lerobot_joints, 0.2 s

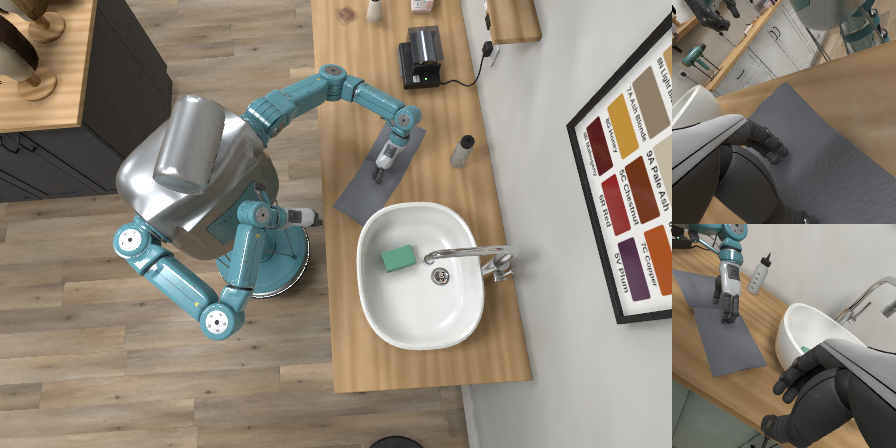R joints 89 4 -78 125 54 -89 78, 311 115 1047, -7 12 -99, 76 65 2, 25, tips 15 26 124, 21 66 125, 4 67 125. L joints -5 64 18 93 102 -91 -84, 346 458 895, 1 -1 -100, -17 99 -1, 73, tips 15 -3 124, 21 -91 126, 4 -91 125. Torso joints 304. Camera 671 -85 2260, -22 20 -95, 75 66 -4
{"right_j1.pos": 89.4, "right_j2.pos": 4.2, "right_j3.pos": -77.8, "right_j4.pos": 125.0, "right_j5.pos": 53.9, "right_j6.pos": -88.6, "right_j7.pos": 77.8, "right_grip.pos": 26, "right_thumb_x.pos": 14.9, "right_thumb_y.pos": 26.4, "right_thumb_z.pos": 124.2, "right_index_x.pos": 21.2, "right_index_y.pos": 66.4, "right_index_z.pos": 125.4, "right_middle_x.pos": 4.4, "right_middle_y.pos": 66.5, "right_middle_z.pos": 124.9, "left_j1.pos": -4.5, "left_j2.pos": 63.8, "left_j3.pos": 17.7, "left_j4.pos": 92.8, "left_j5.pos": 102.1, "left_j6.pos": -91.0, "left_j7.pos": -83.7, "left_grip.pos": 76, "left_thumb_x.pos": 15.0, "left_thumb_y.pos": -2.9, "left_thumb_z.pos": 124.2, "left_index_x.pos": 21.1, "left_index_y.pos": -90.6, "left_index_z.pos": 125.6, "left_middle_x.pos": 4.2, "left_middle_y.pos": -90.8, "left_middle_z.pos": 125.4, "t1.pos": 304.4}

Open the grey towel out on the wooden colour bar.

{"right_j1.pos": 89.4, "right_j2.pos": 4.1, "right_j3.pos": -77.8, "right_j4.pos": 124.7, "right_j5.pos": 54.0, "right_j6.pos": -88.5, "right_j7.pos": 77.7, "right_grip.pos": 26, "right_thumb_x.pos": 14.9, "right_thumb_y.pos": 26.3, "right_thumb_z.pos": 124.0, "right_index_x.pos": 21.2, "right_index_y.pos": 66.9, "right_index_z.pos": 125.0, "right_middle_x.pos": 4.4, "right_middle_y.pos": 67.0, "right_middle_z.pos": 124.9, "left_j1.pos": -4.1, "left_j2.pos": 63.6, "left_j3.pos": 16.4, "left_j4.pos": 92.3, "left_j5.pos": 101.5, "left_j6.pos": -90.6, "left_j7.pos": -83.8, "left_grip.pos": 73, "left_thumb_x.pos": 14.7, "left_thumb_y.pos": -6.4, "left_thumb_z.pos": 125.1, "left_index_x.pos": 21.1, "left_index_y.pos": -90.7, "left_index_z.pos": 125.6, "left_middle_x.pos": 2.2, "left_middle_y.pos": -92.7, "left_middle_z.pos": 125.5, "t1.pos": 304.0}
